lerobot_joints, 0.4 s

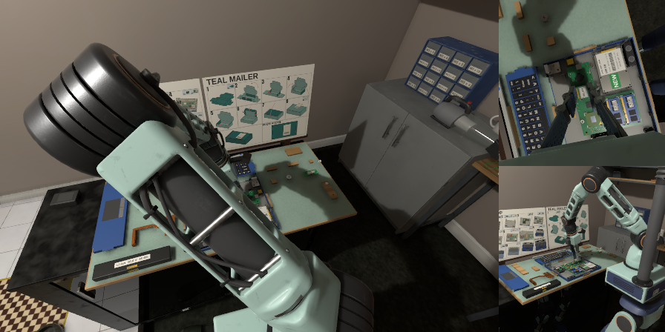R joints -55 43 -47 114 20 39 87, 461 44 68, 2 -32 -95, -100 -5 -1, 25. Torso joints 409. Base. Camera -2 117 686, 68 -16 -72, -23 -97 0
{"j1.pos": -55.0, "j2.pos": 43.5, "j3.pos": -47.5, "j4.pos": 114.0, "j5.pos": 19.8, "j6.pos": 39.1, "j7.pos": 86.7, "grip.pos": 18, "t1.pos": 408.6, "forward.pos": 0.0, "left.pos": 0.0, "turn_left.pos": 0.0}

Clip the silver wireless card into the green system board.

{"j1.pos": -54.5, "j2.pos": 44.2, "j3.pos": -46.5, "j4.pos": 113.9, "j5.pos": 20.5, "j6.pos": 38.3, "j7.pos": 86.6, "grip.pos": 11, "t1.pos": 408.6, "forward.pos": 0.0, "left.pos": 0.0, "turn_left.pos": 0.0}
